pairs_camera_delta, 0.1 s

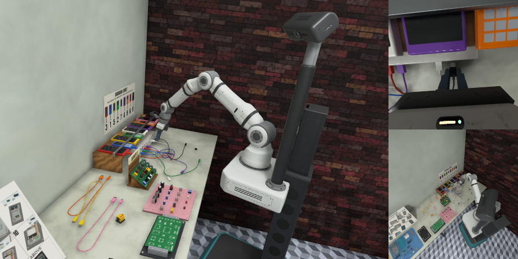R -244 56 1720, -33 86 39, 17 -35 92, 15. Base. Camera 1549, 12 -92 -37

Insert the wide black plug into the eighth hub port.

position x=-2 y=+0 z=+0 rotation rx=+0.0 ry=+0.1 rz=+0.0 grip=-15
